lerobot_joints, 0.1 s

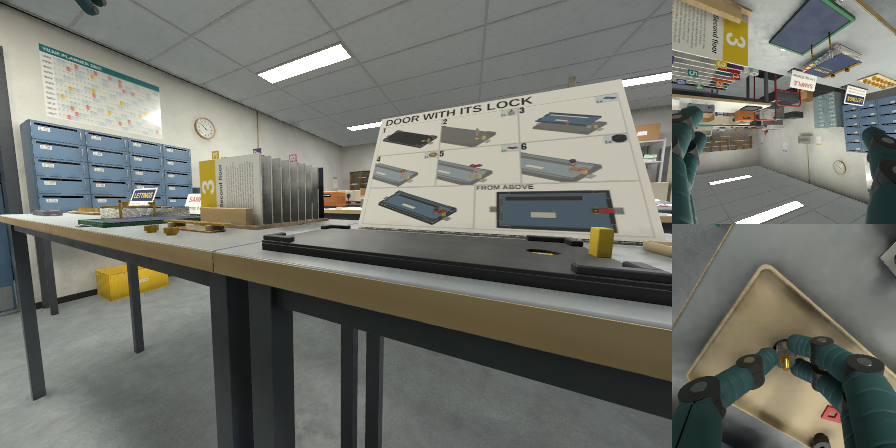R joints 113 67 -62 117 101 -98 28, 448 -145 27, 1 0 -100, 66 75 1, 8, tips 0 -14 145, 12 10 146, -12 12 147. L joints 168 34 51 125 88 98 -14, 206 578 335, 65 58 -50, -63 78 8, 126, tips 0 75 145, 12 -74 147, -12 -74 147. Torso joints 352. Base. Camera 166 53 58, 81 58 -9, 58 -81 0
{"right_j1.pos": 112.7, "right_j2.pos": 67.5, "right_j3.pos": -62.1, "right_j4.pos": 117.2, "right_j5.pos": 101.4, "right_j6.pos": -97.6, "right_j7.pos": 27.9, "right_grip.pos": 6, "right_thumb_x.pos": 0.0, "right_thumb_y.pos": -13.5, "right_thumb_z.pos": 145.5, "right_index_x.pos": 11.5, "right_index_y.pos": 10.5, "right_index_z.pos": 146.2, "right_middle_x.pos": -11.5, "right_middle_y.pos": 12.3, "right_middle_z.pos": 146.8, "left_j1.pos": 167.7, "left_j2.pos": 33.8, "left_j3.pos": 50.7, "left_j4.pos": 125.0, "left_j5.pos": 88.0, "left_j6.pos": 97.9, "left_j7.pos": -14.1, "left_grip.pos": 100, "left_thumb_x.pos": 0.0, "left_thumb_y.pos": 75.1, "left_thumb_z.pos": 145.4, "left_index_x.pos": 11.5, "left_index_y.pos": -74.0, "left_index_z.pos": 146.6, "left_middle_x.pos": -11.5, "left_middle_y.pos": -74.0, "left_middle_z.pos": 146.6, "t1.pos": 352.3, "forward.pos": 0.0, "left.pos": 0.0, "turn_left.pos": 0.0}

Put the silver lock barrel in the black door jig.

{"right_j1.pos": 112.8, "right_j2.pos": 67.5, "right_j3.pos": -62.1, "right_j4.pos": 117.2, "right_j5.pos": 101.4, "right_j6.pos": -97.6, "right_j7.pos": 27.9, "right_grip.pos": 0, "right_thumb_x.pos": 0.0, "right_thumb_y.pos": -4.2, "right_thumb_z.pos": 141.2, "right_index_x.pos": 11.5, "right_index_y.pos": 4.8, "right_index_z.pos": 143.7, "right_middle_x.pos": -11.5, "right_middle_y.pos": 4.1, "right_middle_z.pos": 143.6, "left_j1.pos": 167.7, "left_j2.pos": 33.8, "left_j3.pos": 50.7, "left_j4.pos": 125.0, "left_j5.pos": 88.0, "left_j6.pos": 97.9, "left_j7.pos": -14.1, "left_grip.pos": 100, "left_thumb_x.pos": 0.0, "left_thumb_y.pos": 75.1, "left_thumb_z.pos": 145.4, "left_index_x.pos": 11.5, "left_index_y.pos": -74.0, "left_index_z.pos": 146.6, "left_middle_x.pos": -11.5, "left_middle_y.pos": -74.0, "left_middle_z.pos": 146.6, "t1.pos": 352.3, "forward.pos": 0.0, "left.pos": -0.1, "turn_left.pos": 0.0}
